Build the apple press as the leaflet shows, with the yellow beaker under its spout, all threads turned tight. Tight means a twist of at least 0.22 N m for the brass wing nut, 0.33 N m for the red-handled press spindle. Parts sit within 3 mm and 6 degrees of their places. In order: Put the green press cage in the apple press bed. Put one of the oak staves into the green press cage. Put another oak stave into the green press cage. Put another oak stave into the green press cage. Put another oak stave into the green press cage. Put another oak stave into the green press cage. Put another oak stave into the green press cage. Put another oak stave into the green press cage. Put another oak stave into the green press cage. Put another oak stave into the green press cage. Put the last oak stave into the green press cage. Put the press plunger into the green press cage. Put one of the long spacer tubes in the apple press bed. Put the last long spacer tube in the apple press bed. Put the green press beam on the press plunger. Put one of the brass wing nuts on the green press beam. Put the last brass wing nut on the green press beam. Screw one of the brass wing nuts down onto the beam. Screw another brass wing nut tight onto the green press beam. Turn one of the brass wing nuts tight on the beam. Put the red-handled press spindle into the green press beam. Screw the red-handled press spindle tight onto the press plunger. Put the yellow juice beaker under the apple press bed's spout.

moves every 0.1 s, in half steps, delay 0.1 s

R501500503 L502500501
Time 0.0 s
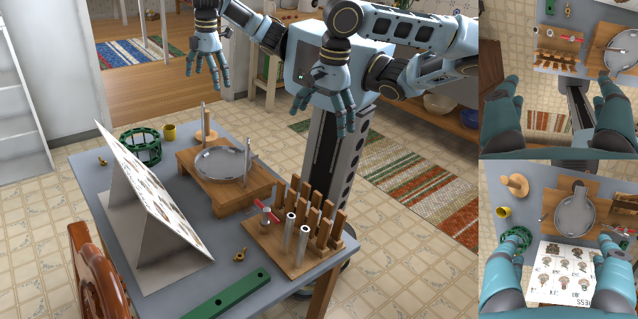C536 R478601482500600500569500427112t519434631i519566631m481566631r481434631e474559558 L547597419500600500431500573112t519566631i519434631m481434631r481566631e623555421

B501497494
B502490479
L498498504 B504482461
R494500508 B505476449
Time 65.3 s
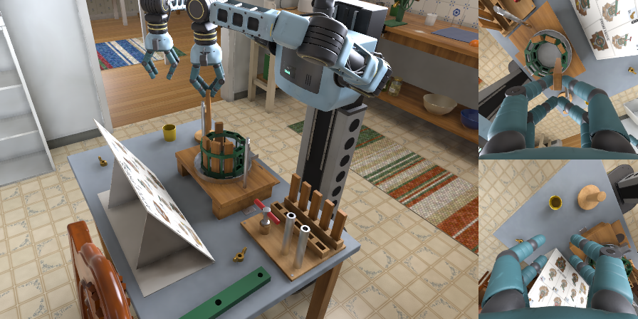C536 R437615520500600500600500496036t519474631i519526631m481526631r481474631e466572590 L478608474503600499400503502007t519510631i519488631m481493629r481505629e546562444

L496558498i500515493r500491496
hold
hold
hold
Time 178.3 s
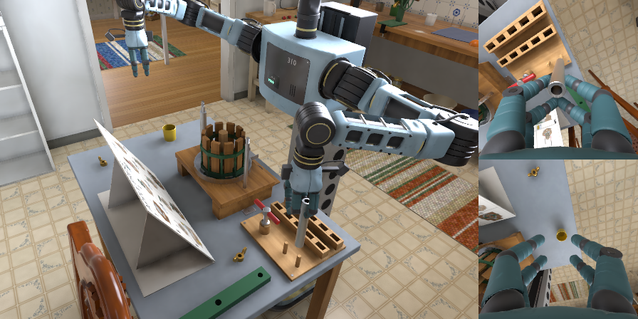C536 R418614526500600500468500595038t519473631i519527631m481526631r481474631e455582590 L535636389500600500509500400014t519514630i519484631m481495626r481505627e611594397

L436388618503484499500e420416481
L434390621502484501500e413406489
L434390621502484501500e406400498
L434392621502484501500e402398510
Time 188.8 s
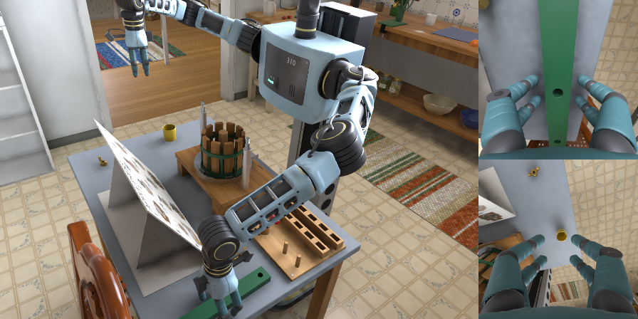C536 R418614526500600500468500595038t519473631i519527631m481526631r481474631e455582590 L492685358500600500560500420056t519536631i519464631m481464631r481535631e553600394

Lt500488500i500512500m500512500r500488500
Lt500493500m500508500r500492500
Lt500493498i500511497m500511497r500489497
Lt500483494i500525491m500526491r500475491
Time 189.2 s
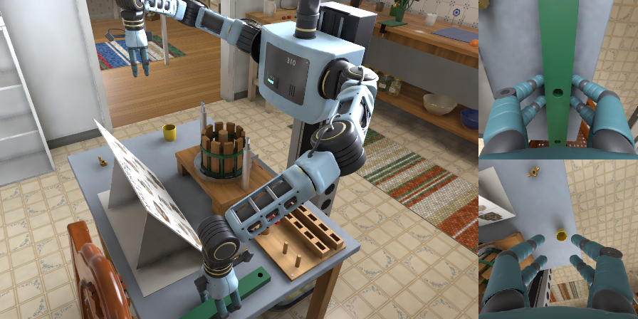C536 R418614526500600500468500595038t519473631i519527631m481526631r481474631e455582590 L492685358500600500560500420036t519525631i519474631m481474631r481526631e553600394

L502496501t500475489i500537482m500538482r500463482
L502484501i500536483m500536483r500465483
L506466505500502500500t500478491i500535484m500535483r500466484
L522432523500508500500i500534484r500467484
L542398545500518500500t499479492m500534484r500468485e578426475
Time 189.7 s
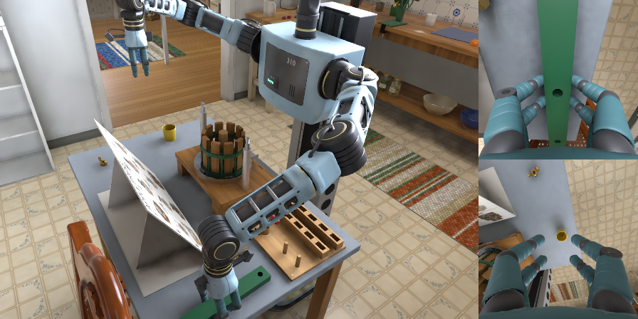C536 R418614526500600500468500595038t519473631i519527631m481526631r481474631e455582590 L492684357500600500560500420031t519523630i519475631m481475631r481523631e553599394

L562372566500526500500i500533485e606416474
L575362580502532501500e618424481
L579360586503534499500t500480492r500469485e622438491
L580362589503536499500
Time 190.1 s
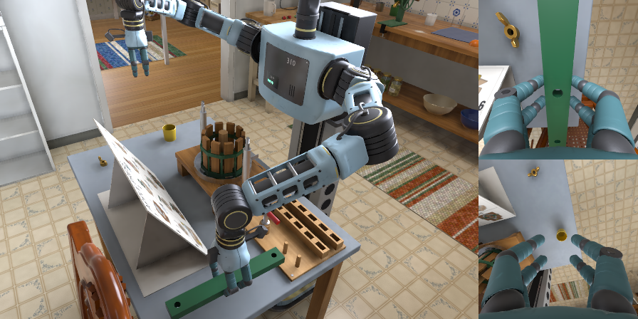C536 R418614526500600500468500595038t519473631i519527631m481526631r481474631e455582590 L499668365500600499551499414031t518523630i519475631m481475631r481523631e568588390

L573362590501536498500
L564362594501538498500
L549372609501544498500
L533388628501552498500
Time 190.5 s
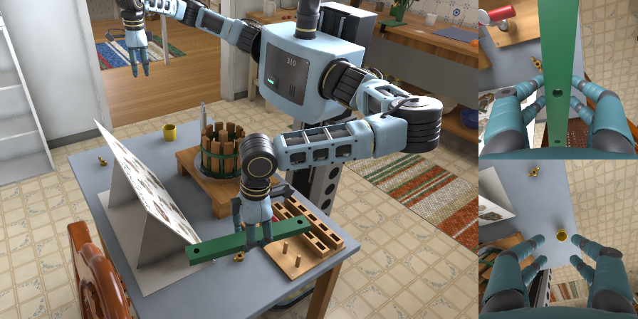C536 R418614526500600500468500595038t519473631i519527631m481526631r481474631e455582590 L510648379499600499534500406032t519523630i519475631m481475631r481523630e586582391

L515406643501560498500
L501418654501564498500e483460507
L483426658501566498500e455448508
L468430660501566498500e430436513
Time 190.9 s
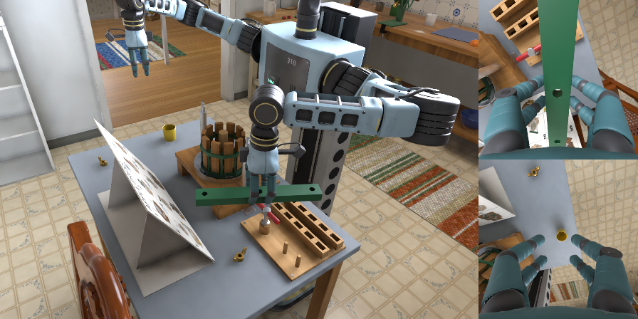C536 R418614526500600500468500595038t519473631i519527631m481526631r481474631e455582590 L513632399499600499505499400032t519523630i519475631m481475631r481523630e590579392

L455432659501566498500e408432520
L447436657503566499500e395430528
L440444658503566499500e383434538
L434456660503566499500e373442549
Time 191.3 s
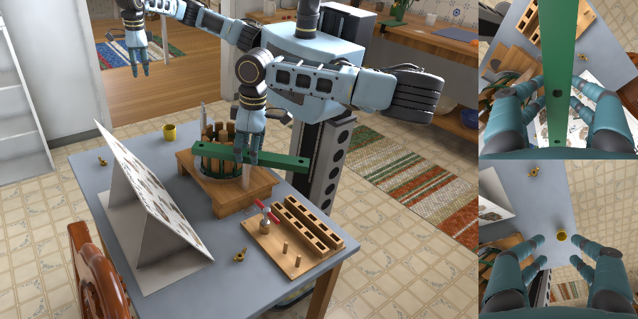C536 R418614526500600500468500595038t519473631i519527631m481526631r481474631e455582590 L507622422500600499471499404032t519523630i519475631m481475631r481523630e578569394

L435470663503568499500e368452558
L438484666502568501500e368462566
L449492667502568501500e376472573
L461498660502566501500e386482576
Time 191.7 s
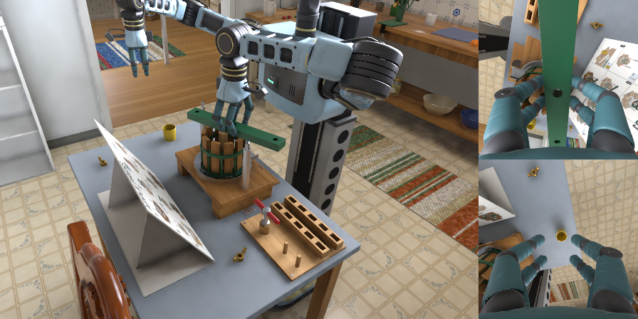C536 R418614526500600500468500595038t519473631i519527631m481526631r481474631e455582590 L496617446501600499440500420032t519523630i519475631m481475631r481523630e559560402

L477508626502552501500e414492561
L489520587504536502500e440502541
L497518548504520502500e468506522
Le484506510
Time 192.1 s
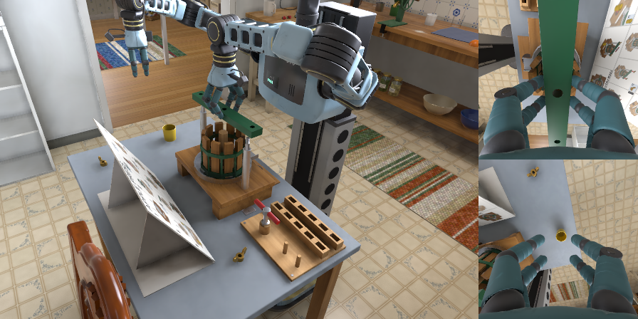C536 R417615527500600500468500595038t519473631i519527631m481526631r481474631e455582590 L490618466501600499419500441032t519523630i519475631m481475631r481523630e544558412

L503502508
hold
hold
hold
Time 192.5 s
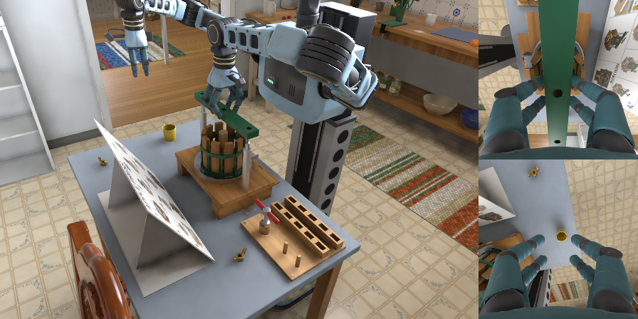C536 R418614526500600500468500595038t519473631i519527631m481526631r481474631e455582590 L490620469500600500417500444032t519523630i519475631m481475631r481523630e542559413

hold
hold
L505496498
hold
L505496498
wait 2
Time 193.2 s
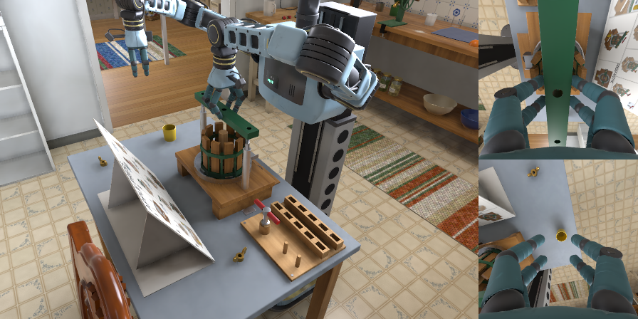C536 R418615526500600500468500595038t519473631i519527631m481526631r481474631e455582590 L490620469500600500417500444032t519523630i519475631m481475631r481523630e542559413

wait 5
L503500499
L501504498
L503508499
L503510499
L503512499
